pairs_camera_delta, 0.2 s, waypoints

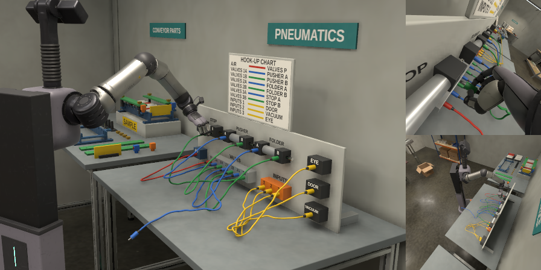R 16 5 1992, 30 88 37, 46 20 -86, 2, tips 14 29 90, 16 48 91, 6 38 53, -8 36 47. Base. Camera 1488, 1 -97 -23

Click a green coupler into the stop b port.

position x=+6 y=-1 z=+3 grip=-1 thumb thumb_x=+3 thumb_y=+22 thumb_z=-15 index index_x=+5 index_y=-22 index_z=-17 middle middle_x=+0 middle_y=+0 middle_z=+0 ring ring_x=+0 ring_y=-1 ring_z=+1 | base forward=+0 left=+0 turn_left=+0.0
